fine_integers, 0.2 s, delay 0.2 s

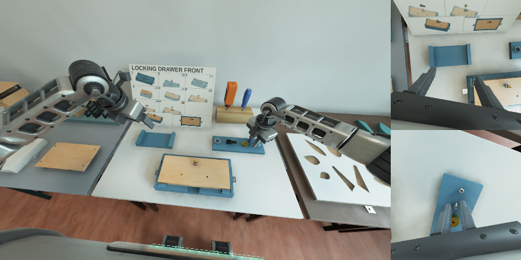R 493 -229 34, 0 0 -100, -87 -49 0, 18. L 426 233 197, 33 -10 -94, -29 -96 0, 80. Base. Camera 117 7 533, 65 6 -76, 9 -100 0
49274,-22887,3410,-27113,15832,-64,1813,42636,23296,19680,30113,-4447,5291,7952,0,0,0

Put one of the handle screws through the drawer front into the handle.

49227,-22946,4191,-27124,15810,-84,13,42641,23303,19681,30114,-4446,5291,7952,-1,-1,-2
